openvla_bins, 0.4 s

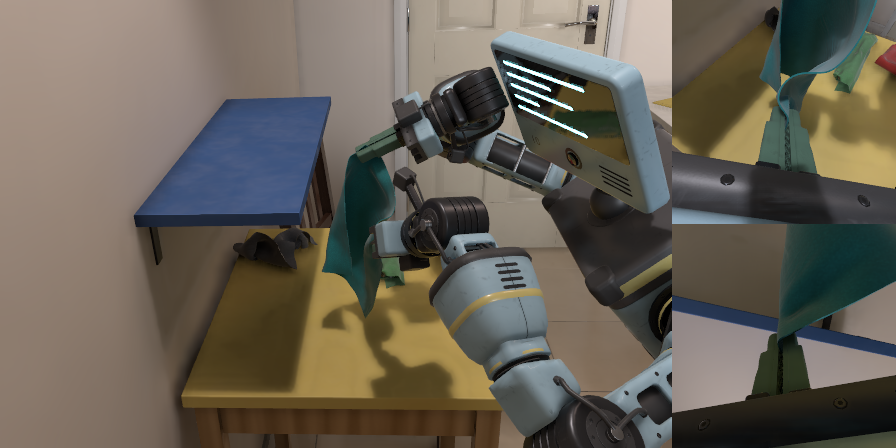R 48 -120 1097, -88 41 25, 16 75 -64, 2. L 73 41 1040, -38 20 90, 92 -4 39, 2. Base. Camera 715, -5 -90 -44

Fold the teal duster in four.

128 128 128 128 128 128 7 128 128 128 128 128 128 7 128 128 128
